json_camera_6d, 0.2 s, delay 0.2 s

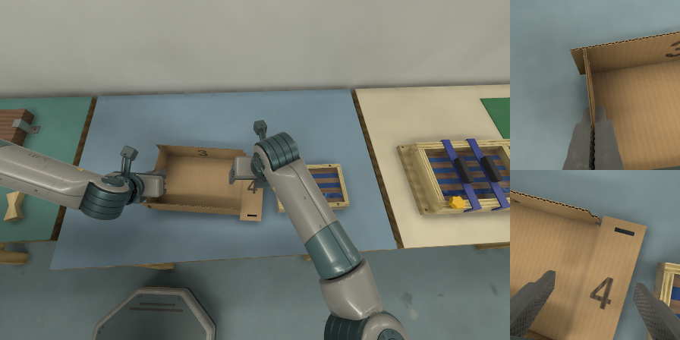R -14 28 695, -21 22 95, 98 1 21, 100. L -288 9 716, 1 -18 98, 100 7 0, 2. Base. Camera 696, 2 -42 -91
{"right": {"position": [-0.014, 0.028, 0.695], "rotation": [-0.039, -0.975, 0.220, 0.977, 0.009, 0.213], "gripper": 0.100}, "left": {"position": [-0.288, 0.009, 0.716], "rotation": [0.074, -0.982, -0.175, 0.997, 0.075, 0.001], "gripper": 0.002}, "base": [0.000, 0.000, 0.000]}

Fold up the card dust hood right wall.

{"right": {"position": [-0.024, 0.038, 0.718], "rotation": [0.090, -0.962, 0.257, 0.985, 0.124, 0.119], "gripper": 0.100}, "left": {"position": [-0.288, 0.009, 0.716], "rotation": [0.073, -0.982, -0.176, 0.997, 0.074, -0.001], "gripper": 0.000}, "base": [0.000, 0.000, 0.000]}
